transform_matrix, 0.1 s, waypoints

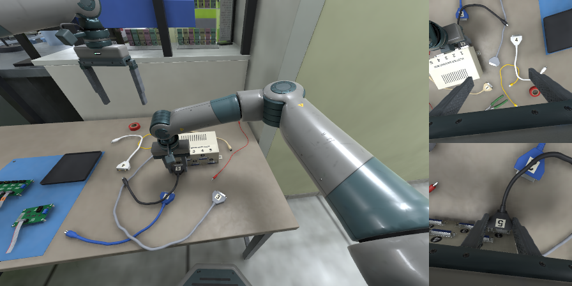R 521 169 826, 11 2 -99, -14 99 0, 53. L 621 338 1096, 0 0 -100, 0 100 0, 128. Base. Camera 143 5 1337, 73 1 -68, 2 -100 0
right matrix: -0.984 -0.141 0.110 0.521 -0.140 0.990 0.020 0.169 -0.112 0.005 -0.994 0.826; gripper: 0.053
left matrix: -1.000 -0.001 -0.004 0.621 -0.001 1.000 -0.002 0.338 0.004 -0.002 -1.000 1.096; gripper: 0.128
base: 0.000 0.000 0.000

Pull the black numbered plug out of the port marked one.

right matrix: -0.984 -0.143 0.104 0.502 -0.142 0.990 0.014 0.166 -0.105 -0.002 -0.994 0.826; gripper: 0.043
left matrix: -1.000 -0.001 -0.001 0.619 -0.001 1.000 0.000 0.336 0.001 0.000 -1.000 1.098
